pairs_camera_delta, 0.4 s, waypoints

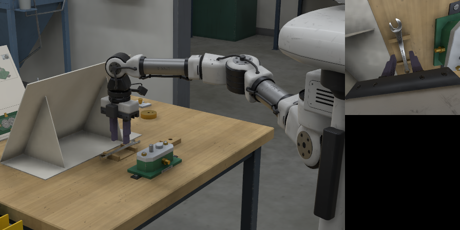R -156 69 1721, -1 95 32, 81 20 -55, 36. Base. Camera 683, 0 -94 -33

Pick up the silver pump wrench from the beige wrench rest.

position x=+0 y=+22 z=+7 rotation rx=+0.0 ry=+0.5 rz=+0.2 grip=-10 | base forward=+0 left=+0 turn_left=+0.0
